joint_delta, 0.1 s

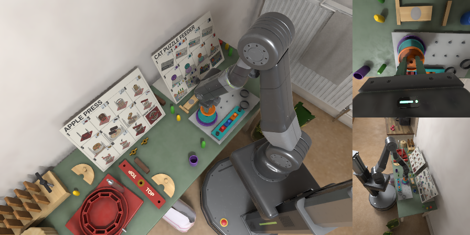R joints -29 37 112 0 31 -1, 407 121 109, 0 0 -100, 49 -87 0, 22. Torso joints 434. Base. Camera -38 448 1068, 43 -15 -89, -39 -92 -3

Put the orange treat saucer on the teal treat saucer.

R501503502500495499478
